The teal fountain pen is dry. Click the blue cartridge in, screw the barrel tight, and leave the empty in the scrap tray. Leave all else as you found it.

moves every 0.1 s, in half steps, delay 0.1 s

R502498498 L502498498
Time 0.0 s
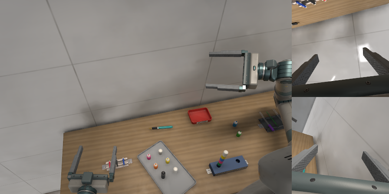C549 R556637404406518530521459589128e662692408 L443688348502515599400498503128e448739223

hold
R502492498 L502492498
R502484498e500488500 L502482500e498484502
R502470498e500474500 L502470500e500472502
R502458498e500462498 L502458498e502458500
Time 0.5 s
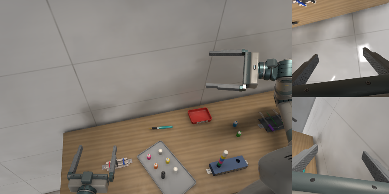C549 R555635404406518530520459589128e662691408 L443686348503515599400498503128e447738223

R502448498e500452500 L502448498e498450502
R502436498e496442502 L502436498e490442505
R502436498e496440502 L502434498e490440505
R502440498e496444502 L502438498e494442503
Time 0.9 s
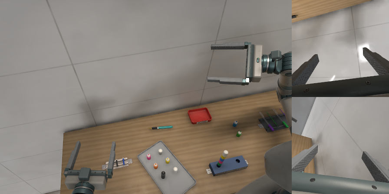C549 R556626404406518530521459589128e662683408 L443677348503515599400498503128e447730224

R502444498e498448500 L502444498e498446502
R502444498e498448500 L502446500e498448502
R502446500e500450500 L502448500e500450502
R502446500e500450500 L500446498e500448502
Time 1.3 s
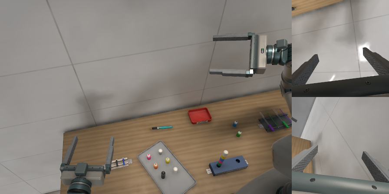C549 R555617404406518530520459589128e662674409 L444668348503515599400498503128e446720224

R502448498e500452498 L500448498e502448500
R502446498e500450498 L502446498e500446500
R502444498e500448500 L502444498e498446502
R502446498e500450500 L502446498e500448502
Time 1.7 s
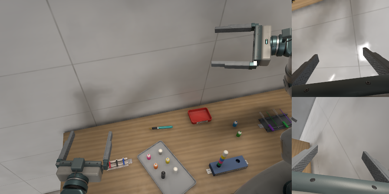C549 R555608404406518530520459589128e662665409 L443659348503515599400498503128e446711224

R502446498e500450500 L502446498e500448502
R502448498e500452500 L502446498e500448502
R502446498e500452500 L502446498e500448502
R502446498e500450500 L502446498e500448502
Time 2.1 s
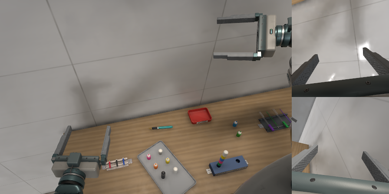C549 R555599404406518530520459589128e662656409 L443650348503515599400498503128e446703224

R502446498e500450500 L502446500e500448500
R502444498e500450500 L502444500e498446502
R504444498e500448500 L502444498e498446502
R504448498e500452498 L502448498e500448500
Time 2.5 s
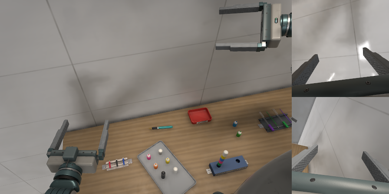C549 R555590404406518530520459589128e662647409 L443641348503515599400498503128e446694224

R502458498e504462496 L502456498e508454497
R502470498e504474496 L502470498e510466497
L502482498
hold
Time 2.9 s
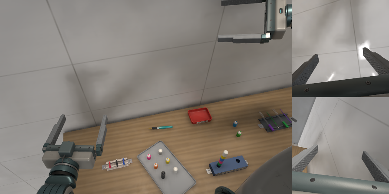C549 R555583404406518530520459589128e662639408 L443635348503515599400498503128e447686223

hold
hold
B498504500
B493516500
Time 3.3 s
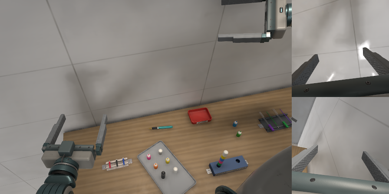C549 R555583404406518530520459589128e662639408 L443634348503516599400498503128e448685223

B487530500
L493500489 B483541500
B482543501
B484537501
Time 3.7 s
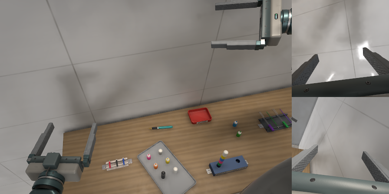C549 R546583393406518530520459589128e654638399 L434634337502515599400498503128e440685214

B490523500
hold
hold
hold
